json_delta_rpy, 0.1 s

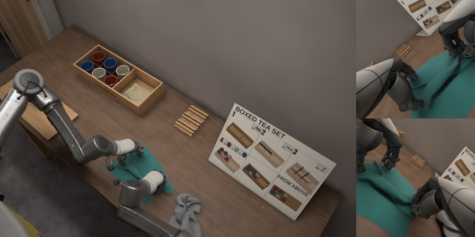R 548 -117 26, 5 0 -100, 100 7 5, 0, tips 18 45 133, 25 61 135, 6 60 135, -11 56 131. L 571 40 34, 1 -1 -100, -97 23 -1, 57, tips 13 -14 134, 25 -87 135, 7 -88 135, -11 -88 132. Base. Camera 230 -558 1300, 41 38 -83, 66 -75 -2

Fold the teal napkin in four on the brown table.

{"left": {"position": {"x": -0.8, "y": -0.1, "z": 0.1}, "rotation": {"roll": 0.0, "pitch": 0.0, "yaw": 0.3}}}
